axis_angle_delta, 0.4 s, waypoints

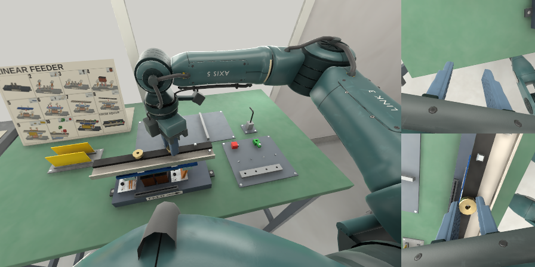R 390 11 164, -1 0 -100, -88 -47 1, 25. L 329 413 233, 1 0 -100, -43 -90 -1, 45. Base. Head -11 45. Camera 109 -16 487, 69 -14 -71, -19 -98 0

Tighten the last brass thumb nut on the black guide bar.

right position: 0.1 0.0 0.2; rotation: -0.04 0.00 -1.00 16.2; gripper: 3.5
left position: 0.0 0.0 0.0
base: 0.0 0.0 0.0
